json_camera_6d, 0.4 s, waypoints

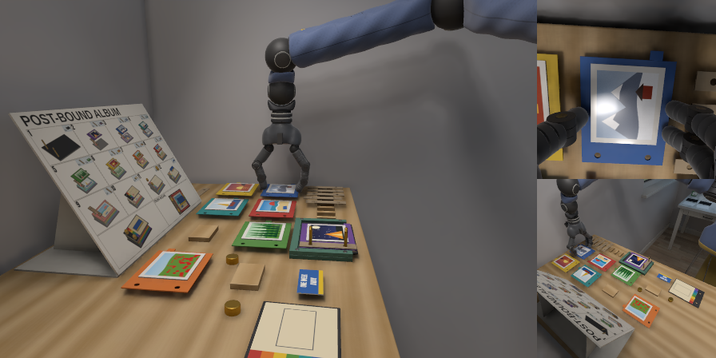R 39 14 1073, 1 97 23, 99 2 -14, 84, tips 0 -54 176, 15 52 178, -15 52 178. Base. Camera 295, -1 -97 -23
{"arm": {"position": [0.039, 0.014, 1.073], "rotation": [0.142, -0.229, 0.963, 0.990, 0.023, -0.140], "gripper": 0.084, "thumb": [0.000, -0.054, 0.176], "index": [0.015, 0.052, 0.178], "middle": [-0.015, 0.052, 0.178]}, "base": [0.000, 0.000, 0.000]}

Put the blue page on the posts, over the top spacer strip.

{"arm": {"position": [0.039, 0.017, 1.073], "rotation": [0.143, -0.228, 0.963, 0.990, 0.026, -0.140], "gripper": 0.063, "thumb": [0.000, -0.047, 0.175], "index": [0.015, 0.047, 0.178], "middle": [-0.015, 0.046, 0.177]}, "base": [0.000, 0.000, 0.000]}
